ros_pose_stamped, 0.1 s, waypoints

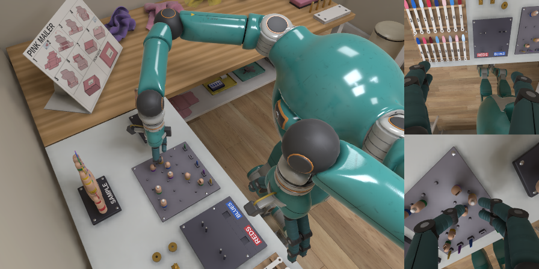R 517 -151 55, -1 -1 -100, -47 -88 2, 21, tips 0 -20 145, 12 19 147, -12 19 147. L 411 255 302, 0 0 -100, 0 -100 0, 126, tips 0 75 145, 12 -74 147, -12 -74 147. Base. Camera 641 397 851, -28 -55 -79, -90 44 1
right_pose: {position: {x: 0.5165, y: -0.1513, z: 0.0550}, orientation: {x: 0.971, y: -0.241, z: -0.004, w: 0.007}}
right_gripper: {position: 0.0212}
right_thumb: {thumb_x: 0.0000, thumb_y: -0.0196, thumb_z: 0.1455}
right_index: {index_x: 0.0115, index_y: 0.0185, index_z: 0.1465}
right_middle: {middle_x: -0.0115, middle_y: 0.0190, middle_z: 0.1467}
left_pose: {position: {x: 0.4112, y: 0.2546, z: 0.3019}, orientation: {x: -1.000, y: 0.000, z: 0.000, w: 0.000}}
left_gripper: {position: 0.1261}
left_thumb: {thumb_x: 0.0000, thumb_y: 0.0751, thumb_z: 0.1454}
left_index: {index_x: 0.0115, index_y: -0.0740, index_z: 0.1466}
left_middle: {middle_x: -0.0115, middle_y: -0.0740, middle_z: 0.1466}
base: {forward: 0.0000, left: 0.0000, turn_left: 0.000}

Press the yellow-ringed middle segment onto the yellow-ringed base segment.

right_pose: {position: {x: 0.5175, y: -0.1515, z: 0.0479}, orientation: {x: 0.970, y: -0.242, z: -0.004, w: 0.007}}
right_gripper: {position: 0.0202}
right_thumb: {thumb_x: 0.0000, thumb_y: -0.0193, thumb_z: 0.1447}
right_index: {index_x: 0.0115, index_y: 0.0179, index_z: 0.1466}
right_middle: {middle_x: -0.0115, middle_y: 0.0184, middle_z: 0.1459}
left_pose: {position: {x: 0.4118, y: 0.2542, z: 0.3018}, orientation: {x: -1.000, y: 0.000, z: 0.000, w: 0.000}}
base: {forward: 0.0002, left: -0.0002, turn_left: 0.000}
